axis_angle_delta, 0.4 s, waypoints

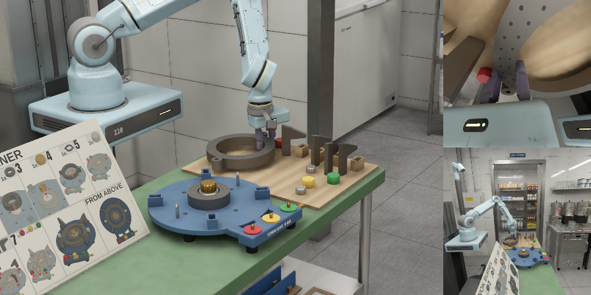R 476 184 36, 1 2 -100, -42 -91 -2, 25. Base. Camera 1540 -1277 746, -59 72 -37, 78 62 -4

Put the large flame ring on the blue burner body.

position: 0.0 -0.5 3.6; rotation: -0.88 0.48 0.04 2.6; gripper: 0.0
base: 0.0 0.0 0.0
